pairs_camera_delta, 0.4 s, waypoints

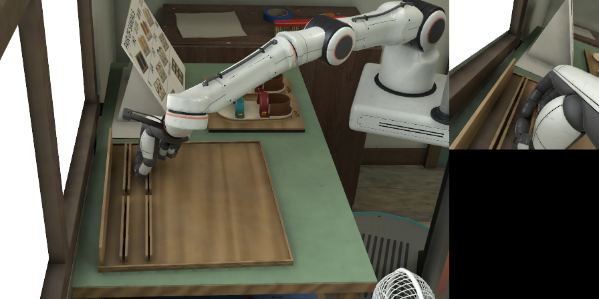R -204 49 1596, -37 80 47, -10 -54 83, 0, tips 26 51 155, 26 79 157, 9 62 94, -14 58 83, -30 58 75. Base. Camera 923, 4 -84 -54

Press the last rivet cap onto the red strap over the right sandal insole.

position x=+20 y=-29 z=-7 rotation rx=+0.3 ry=+0.3 rz=+0.2 grip=+1 thumb thumb_x=-1 thumb_y=+5 thumb_z=-2 index index_x=+1 index_y=-4 index_z=-2 middle middle_x=+0 middle_y=+0 middle_z=-4 ring ring_x=-1 ring_y=+2 ring_z=-3 little little_x=+0 little_y=+1 little_z=-3 | base forward=+0 left=+0 turn_left=+0.0
